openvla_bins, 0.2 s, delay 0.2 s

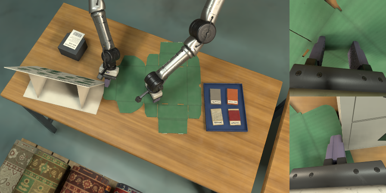R -203 -70 1574, -18 81 57, -97 -25 5, 0. L 47 -5 1560, 1 39 92, -46 -81 35, 50. Base. Camera 1449, -1 -39 -92

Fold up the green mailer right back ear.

135 130 127 127 127 126 2 124 126 122 128 128 128 134 128 128 128
